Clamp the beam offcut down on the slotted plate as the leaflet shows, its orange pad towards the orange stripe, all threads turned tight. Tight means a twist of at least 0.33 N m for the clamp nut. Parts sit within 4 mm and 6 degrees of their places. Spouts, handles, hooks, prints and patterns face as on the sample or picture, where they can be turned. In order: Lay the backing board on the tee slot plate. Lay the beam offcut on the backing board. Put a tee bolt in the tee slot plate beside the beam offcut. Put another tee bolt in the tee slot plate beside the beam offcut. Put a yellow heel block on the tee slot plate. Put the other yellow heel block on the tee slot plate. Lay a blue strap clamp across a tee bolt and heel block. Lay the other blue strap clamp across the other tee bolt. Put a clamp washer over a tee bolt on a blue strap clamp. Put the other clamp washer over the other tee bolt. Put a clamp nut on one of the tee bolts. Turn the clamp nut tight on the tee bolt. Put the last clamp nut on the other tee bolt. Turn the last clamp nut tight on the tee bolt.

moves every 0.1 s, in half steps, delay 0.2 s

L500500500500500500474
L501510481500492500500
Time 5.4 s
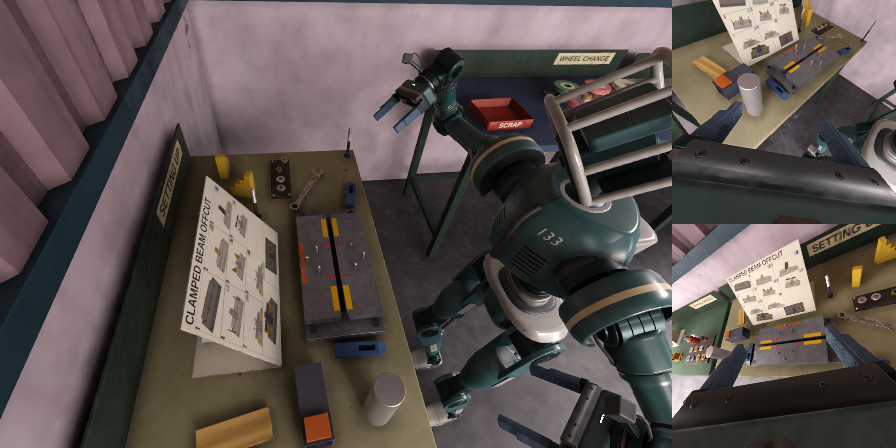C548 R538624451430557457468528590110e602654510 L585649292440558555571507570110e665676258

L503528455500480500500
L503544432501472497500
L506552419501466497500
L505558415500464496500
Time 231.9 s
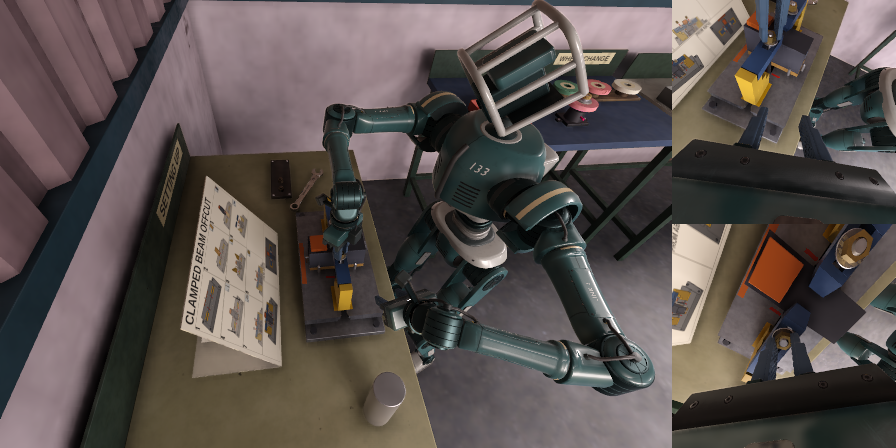C548 R513686387499600499560501580020e509632462 L541679352471569566592501539044e630645303

R496504502500558500500
R496504502500558500500
R496504502502554499500
R496504502502534499500
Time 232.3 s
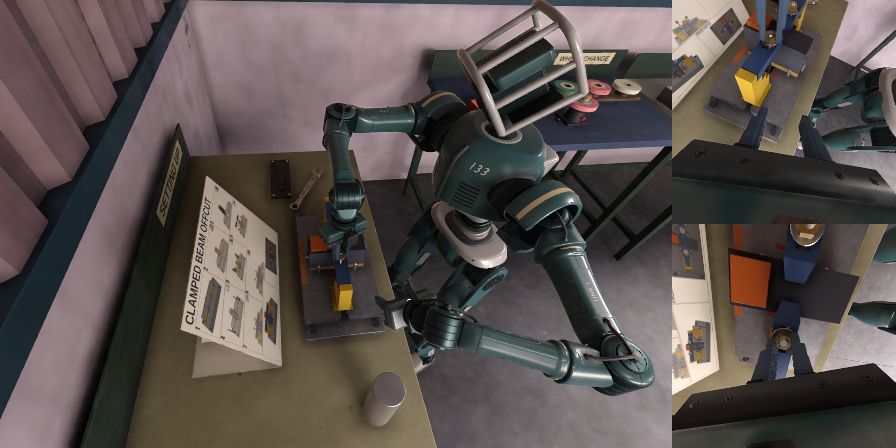C548 R513687387500600499584501554020e509632462 L541679352471569566592501539044e630645303

hold
hold
R500500500500500500500
hold
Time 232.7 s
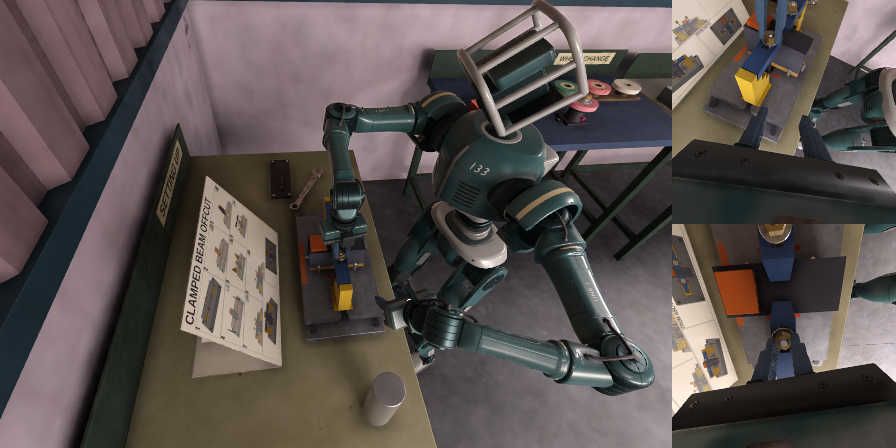C548 R513687386500600499595501532020e509631462 L541679352471569566592501539044e630645304

hold
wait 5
R500500500500500500510
hold
hold
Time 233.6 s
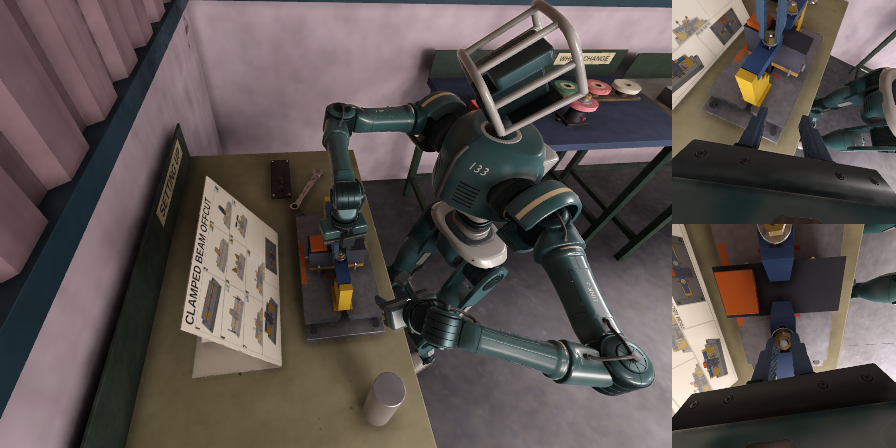C548 R513687387499600499595501532020e509631462 L541679352471569566592500539044e630645303

hold
hold
R500502500500478500500
R498504501500440500500
R497502504500414500500
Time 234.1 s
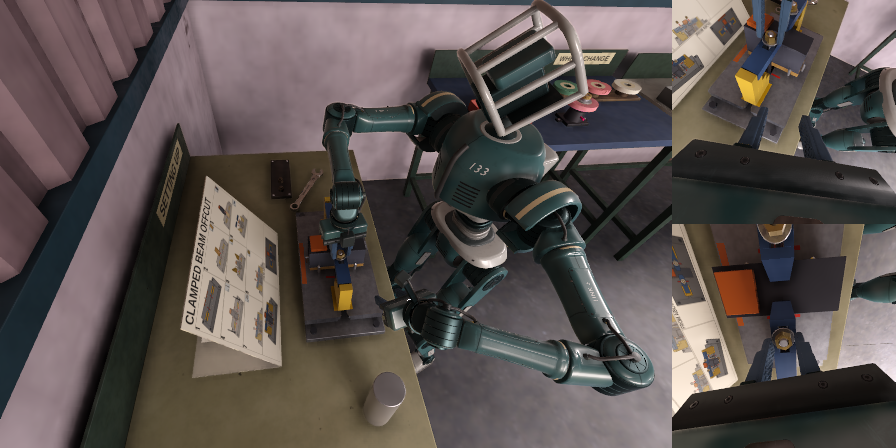C548 R513687387500600499595501532030e509631462 L541680352471569566592500539044e630645303

R497502504500406500500
R498502501500406500500
R500500500500406500500
R502500499500406500500
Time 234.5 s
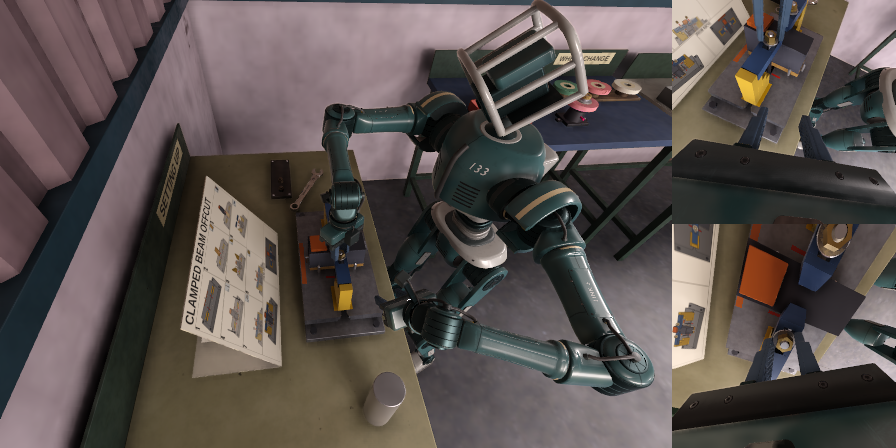C548 R512687387500600499564500576030e508632462 L541680352471569566592500539044e630645303

R500500500498406501500
R500500500498406501500
R500500500501406502500
R500502500501406502500
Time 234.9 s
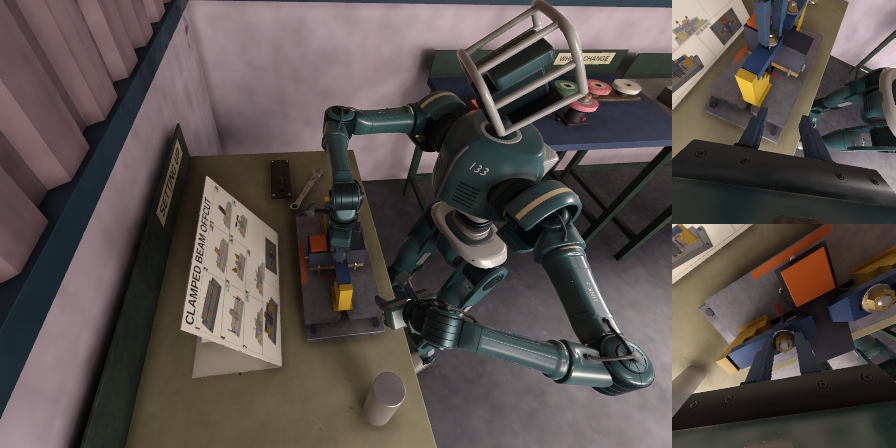C548 R512687387500600500500500600030e508633462 L541680352471569566592500539044e630645303

R500500500500406500500
R499500503500430500500
R498500501500468500500
hold
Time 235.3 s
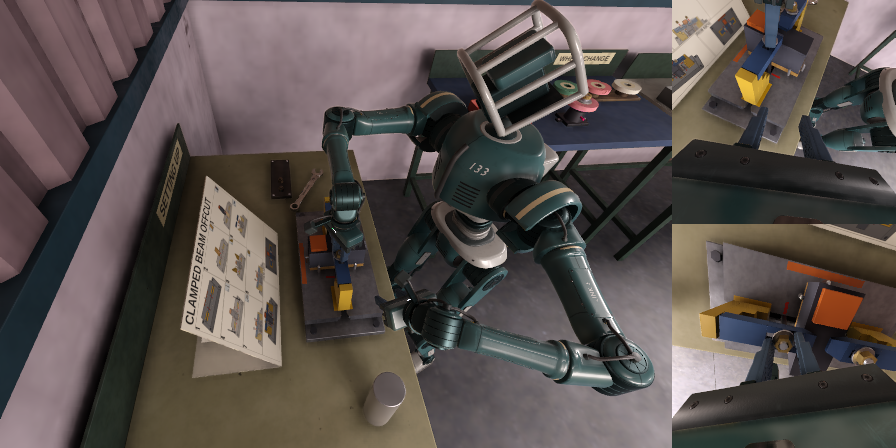C548 R512687387499600500436500577030e508634462 L541680352471569566592500539044e630645303

R502500499
R502500499500500500471
hold
hold
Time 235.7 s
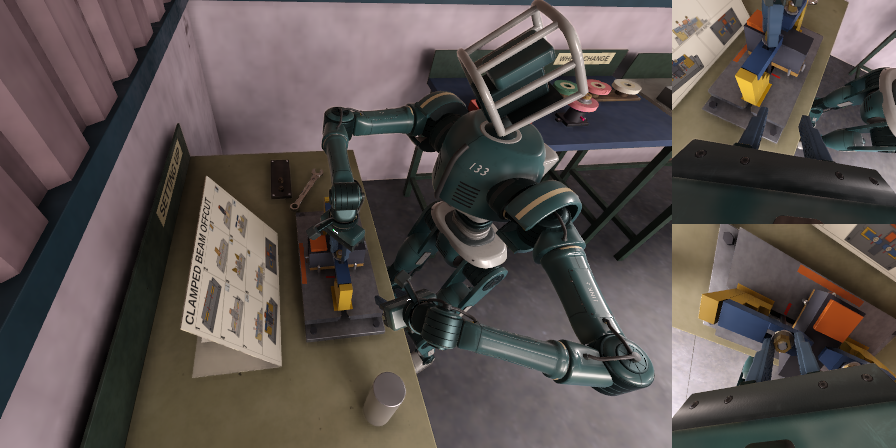C548 R512687387499600500426499567030e508634462 L541680352471569566592500539044e630645303

hold
hold
R498500501500516500500
R498500501500538500500
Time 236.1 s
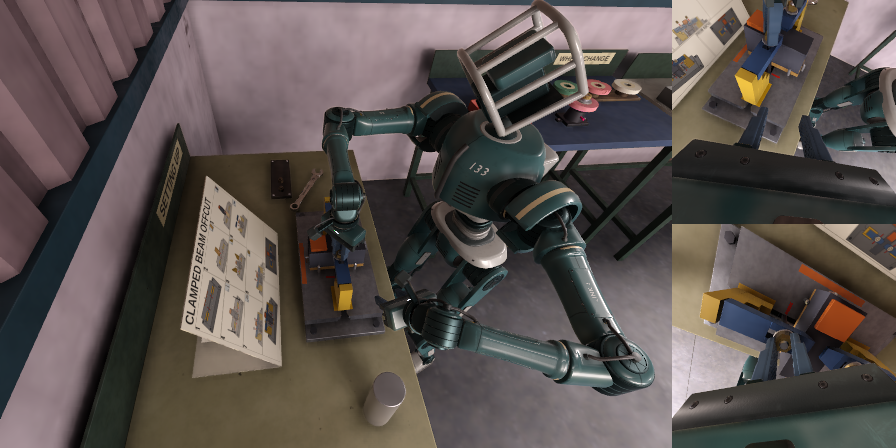C548 R513687387499600500425500566020e508634462 L541680352471569566592500539044e630645303

R498500501500554500500
R498500501500558500500
R498500501500550500500
R500500500500494500500
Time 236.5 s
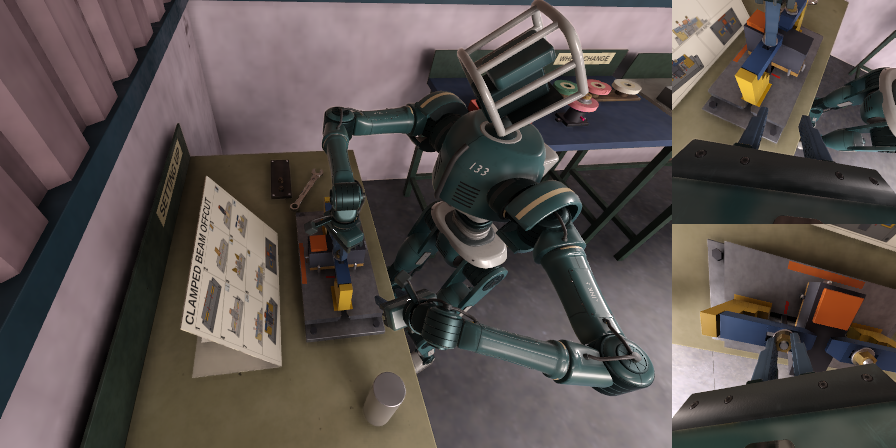C548 R512687387499600500446500584020e508634462 L541680352471569566592500539044e630645303

hold
hold
R500500500500496500500
hold
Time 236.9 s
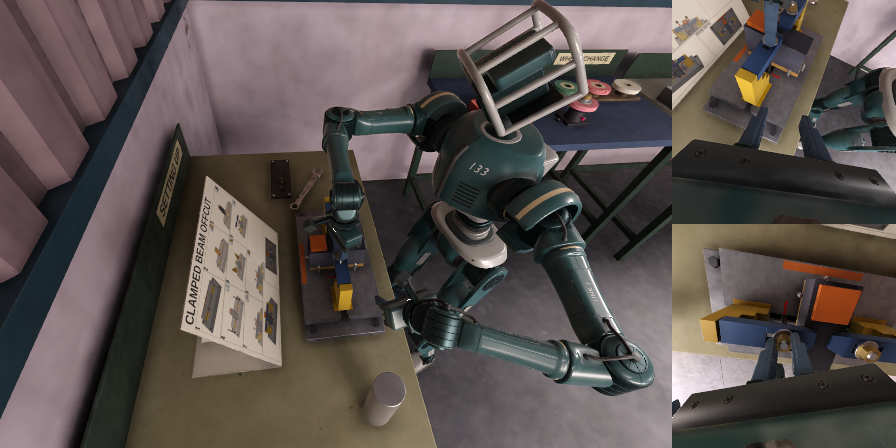C548 R512687387500600500449500586020e508634462 L541680352471569566592500539044e630645303

R500500500500498500500
R500500500500510500500
R500500500500526500500
R500500500500536500500
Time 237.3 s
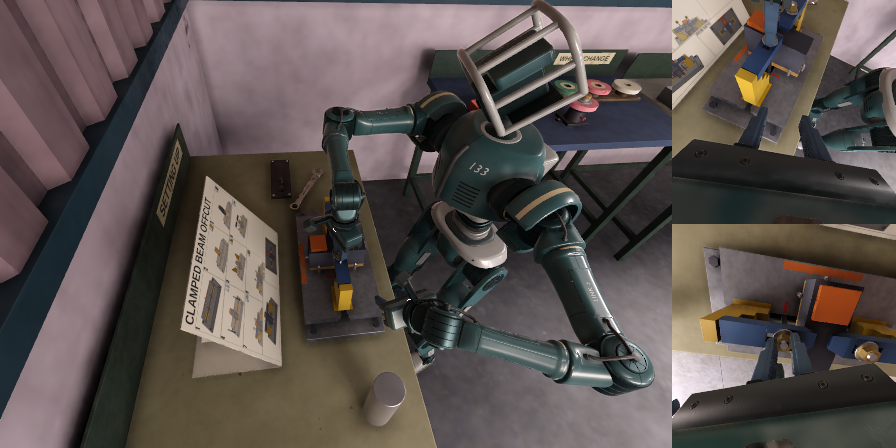C548 R513687387499600500449500586020e508634462 L541680352471569566592500539044e630645303

R500500500500536500500
R500500500500526500500
hold
hold
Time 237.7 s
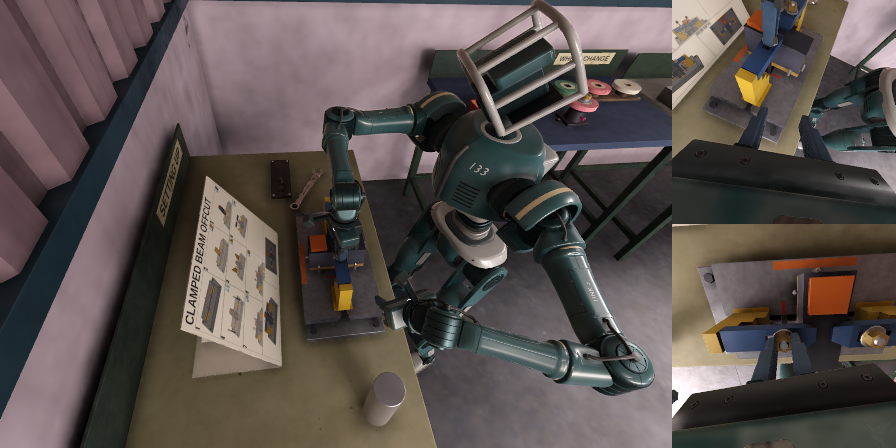C548 R513687387499600500469500595020e508634462 L541680352471569566592500539044e630645303

R500500500500504500511
hold
hold
hold
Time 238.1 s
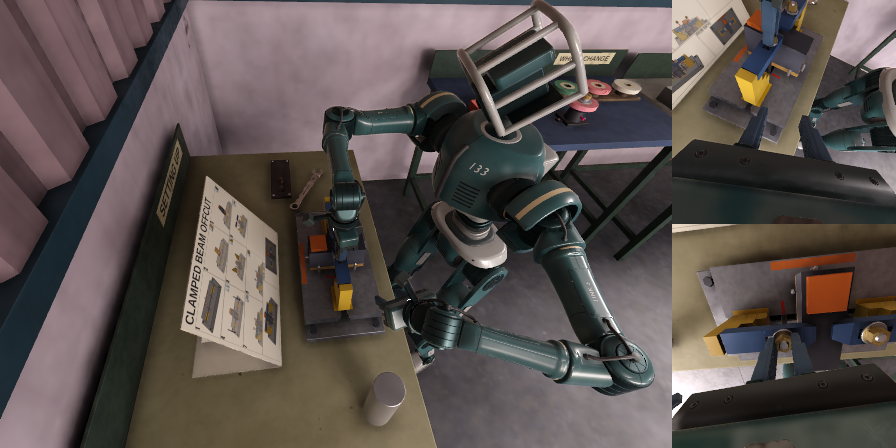C548 R513687387499600500471500596020e508634462 L541680352471569566592500539044e630645303

R500500500500500500500
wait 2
R500480500500500500530
R506462503
R534462516
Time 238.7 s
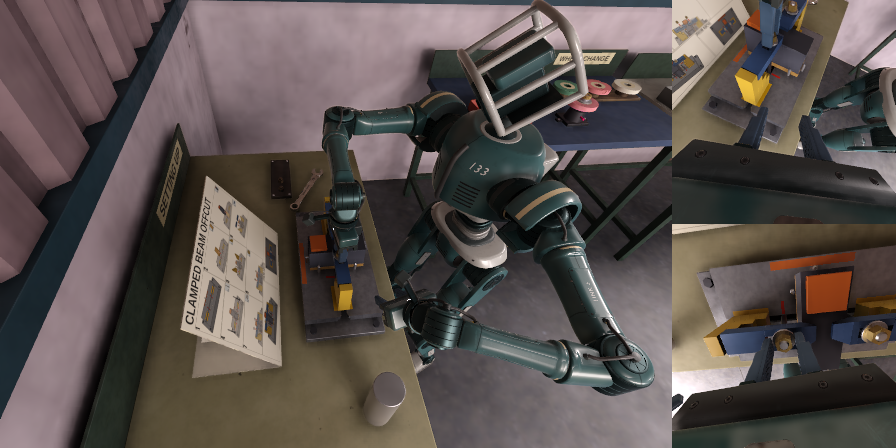C548 R512687387499600500472500596031e508634462 L541680352471569566592500539044e630645303

R560472531
R573478537
R576480538
R578484537502500499500
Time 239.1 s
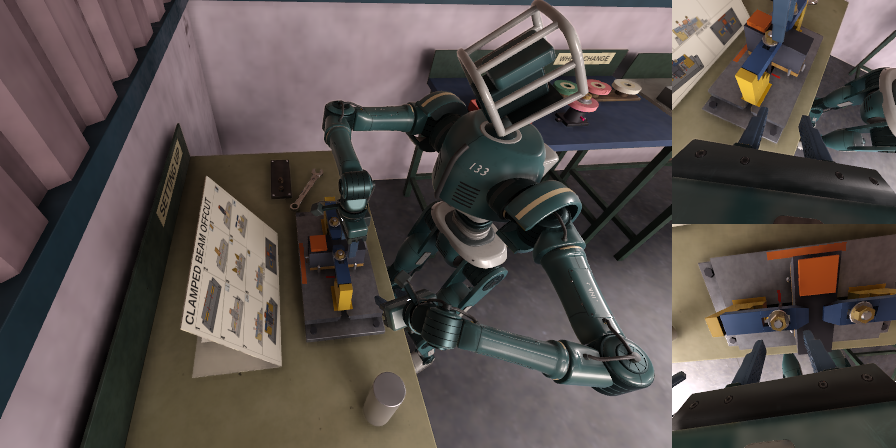C548 R519680390499600499472500596058e508630465 L541680352471569566592500539044e630645303

R575484536
R566484532
R554488527
R532494517
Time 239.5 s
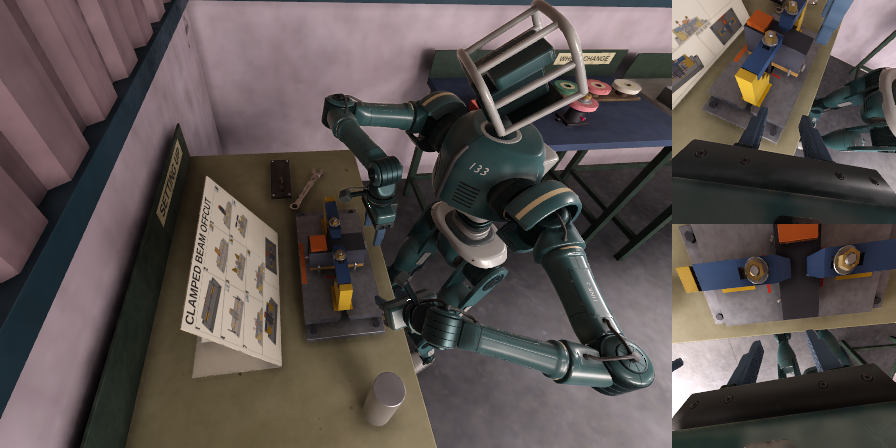C548 R536676398499600500472500596061e508627468 L541680352471569566592500539044e630645303

hold
hold
R499500498
hold
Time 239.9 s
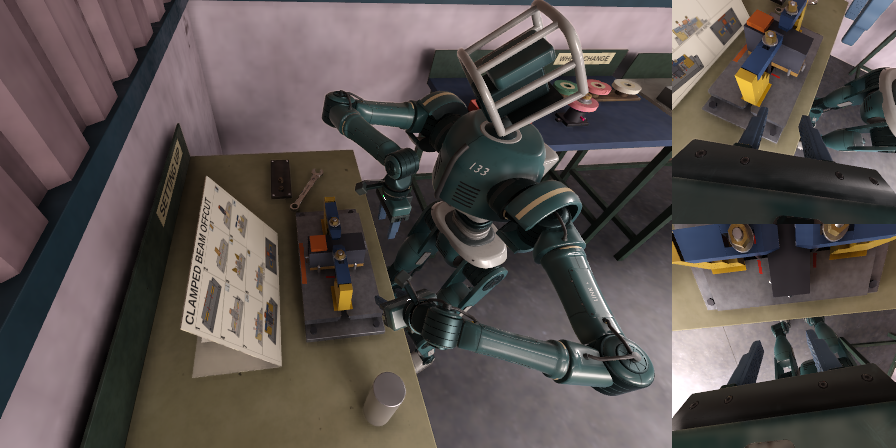C548 R543674402499600500472500596061e508626468 L541680352471569566592500539044e630645303

hold
hold
hold
hold
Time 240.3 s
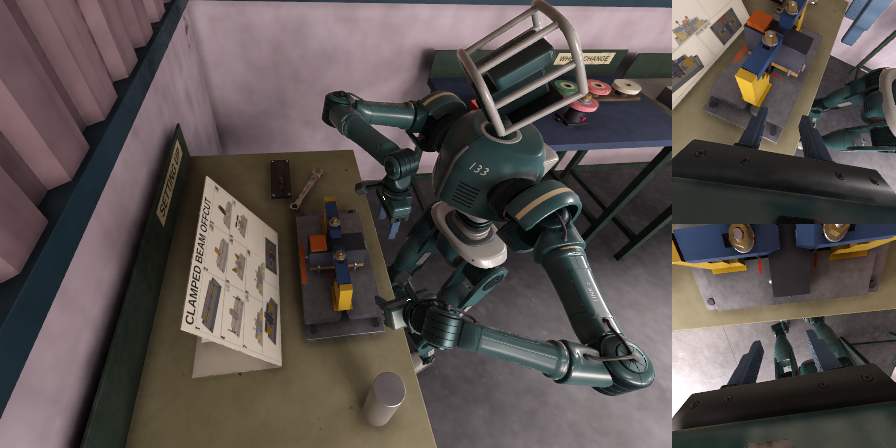C548 R543674402500600500472500596061e508626468 L541680352471569566592500539044e630645303

hold
hold
hold
hold
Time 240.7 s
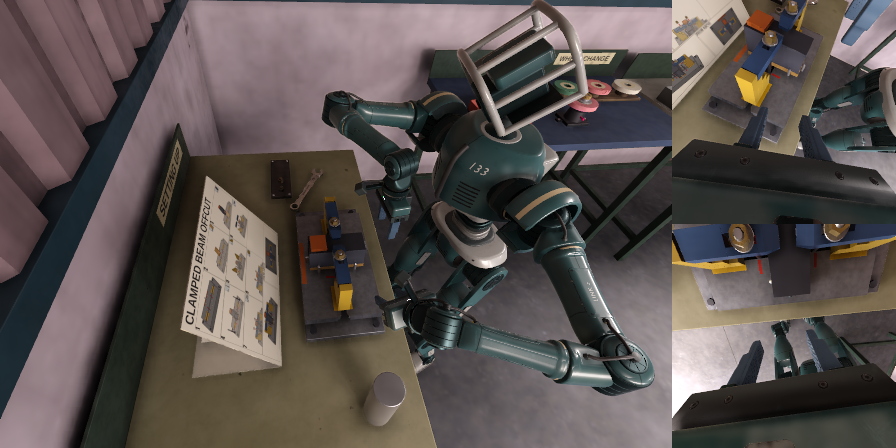C548 R543674402500600500472500596061e508626468 L541680352471569566592500539044e630645303

done
